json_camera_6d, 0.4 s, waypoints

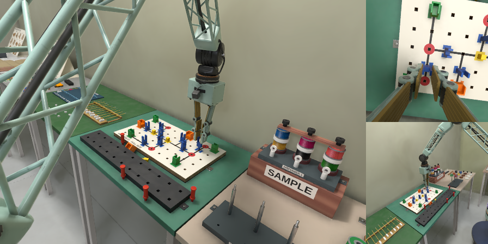R 74 59 956, -7 90 43, -74 -34 59, 21. Base. Camera 530, 7 -90 -43
{"arm": {"position": [0.074, 0.059, 0.956], "rotation": [-0.672, 0.275, -0.688, -0.738, -0.336, 0.586], "gripper": 0.021}, "base": [0.000, 0.000, 0.000]}

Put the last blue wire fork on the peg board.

{"arm": {"position": [0.073, 0.067, 0.960], "rotation": [-0.672, 0.274, -0.688, -0.737, -0.337, 0.586], "gripper": 0.011}, "base": [0.000, 0.000, 0.000]}
